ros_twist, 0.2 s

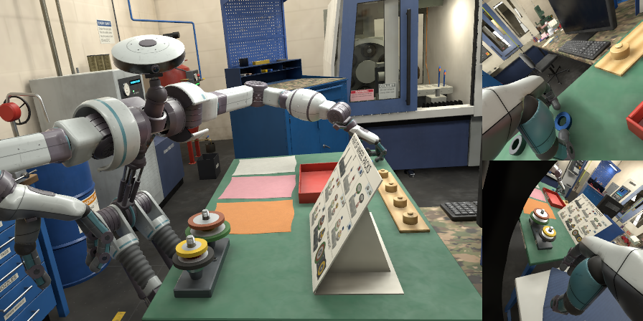R 583 -656 226, 0 -1 -100, 32 95 -1, 58, tips 21 18 154, 30 97 155, 6 97 155. L 660 690 4, 4 1 -100, -98 -21 -4, 29, tips 24 -24 133, 25 -92 135, 9 -54 93. Base. Camera 1184 -946 546, -57 77 -28, 82 57 -11

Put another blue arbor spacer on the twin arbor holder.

right_twist: {linear: {x: 0.000, y: 0.000, z: 0.000}, angular: {x: 0.00, y: 0.00, z: 0.00}}
right_gripper: {position: 0.059}
right_thumb: {thumb_x: 0.000, thumb_y: 0.000, thumb_z: 0.000}
right_index: {index_x: 0.000, index_y: 0.000, index_z: 0.000}
right_middle: {middle_x: 0.000, middle_y: 0.000, middle_z: 0.000}
left_twist: {linear: {x: -0.001, y: 0.000, z: -0.013}, angular: {x: 0.00, y: 0.00, z: 0.00}}
left_gripper: {position: 0.029}
left_thumb: {thumb_x: 0.000, thumb_y: 0.000, thumb_z: 0.000}
left_index: {index_x: 0.000, index_y: 0.000, index_z: 0.000}
left_middle: {middle_x: 0.000, middle_y: 0.000, middle_z: 0.000}
cmd_vel: {linear: {x: 0.000, y: 0.000}, angular: {z: 0.00}}
